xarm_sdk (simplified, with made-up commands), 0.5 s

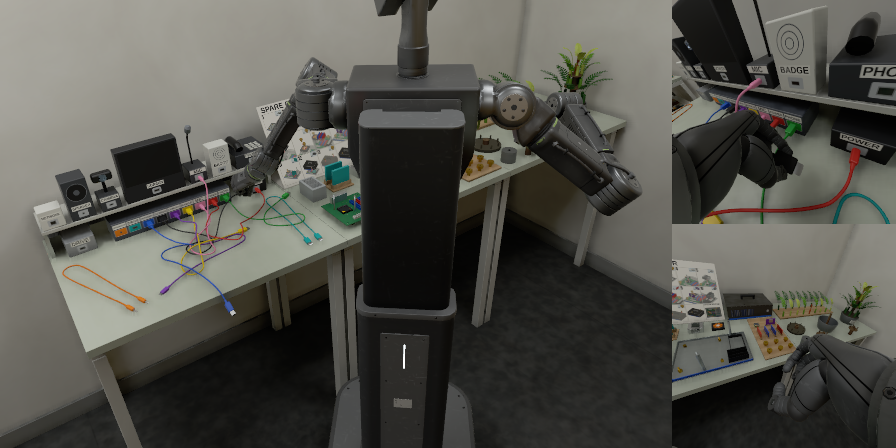R 423 -301 262, 4 50 -87, 100 -9 0, 8, tips 15 25 91, 15 55 92, 5 36 62, -8 34 56, -18 33 50. L 426 533 74, 46 3 -89, 7 -100 0, 2, tips -3 -27 102, 15 -45 104, 5 -38 52, -9 -36 47, -18 -35 43. Base. Camera -1088 1 935, 83 13 -54, 12 -99 -5
right.set_servo_cartesian([423.3, -300.9, 261.8, -179.8, -30.1, 84.7])
right.set_gripper_position(86)
right.move_thumb(14.7, 24.6, 90.7)
right.move_index(14.9, 54.5, 91.7)
right.move_middle(5.0, 36.1, 62.4)
right.move_ring(-8.4, 33.6, 55.8)
right.move_little(-18.1, 33.0, 49.7)
left.set_servo_cartesian([425.9, 533.1, 74.0, 179.9, -27.2, 4.3])
left.set_gripper_position(23)
left.move_thumb(-2.8, -26.8, 101.7)
left.move_index(15.0, -45.5, 104.1)
left.move_middle(5.2, -37.7, 52.2)
left.move_ring(-8.8, -35.7, 47.1)
left.move_little(-18.1, -34.6, 42.9)
base.move(0.0, 0.0, 0.0)

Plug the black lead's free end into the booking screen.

right.set_servo_cartesian([423.2, -300.8, 261.8, -179.9, -30.0, 84.8])
left.set_servo_cartesian([439.8, 528.5, 19.0, 179.9, -27.2, 1.7])
left.set_gripper_position(0)
left.move_thumb(23.3, -60.3, 86.2)
left.move_index(20.3, -18.9, 87.6)
